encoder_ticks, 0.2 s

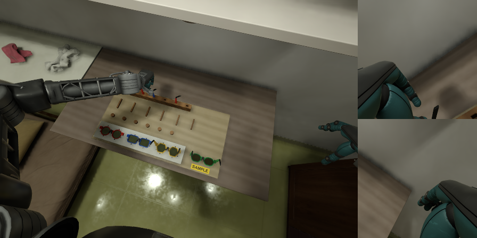R joints 72 98 -77 128 -113 54 -142, 449 -409 341, 0 0 -100, 100 0 0, 96, tips 15 -12 123, 21 106 124, 4 106 125, -13 107 122. L joints 73 58 -101 101 30 -47 73, 590 286 164, 9 3 -100, -100 -2 -9, 9, tips 15 -29 124, 15 -64 125, 6 -44 74, -10 -40 66. Torso joints 463. Base. Head 17 69. Camera 213 17 821, 35 11 -93, 30 -96 0
2872,3165,1170,3504,764,2661,435,96,15,-12,123,21,106,124,4,106,125,-13,107,122,2874,2707,904,3197,2392,1514,2884,9,15,-29,124,15,-64,125,6,-44,74,-10,-40,66,463,0,0,2048,2244,2831

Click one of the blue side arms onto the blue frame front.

2872,3165,1170,3504,764,2661,435,96,15,-12,123,21,106,124,4,106,125,-13,107,122,2868,2705,904,3192,2387,1518,2887,10,15,-29,124,15,-64,125,6,-44,74,-10,-40,67,463,0,0,2048,2244,2831
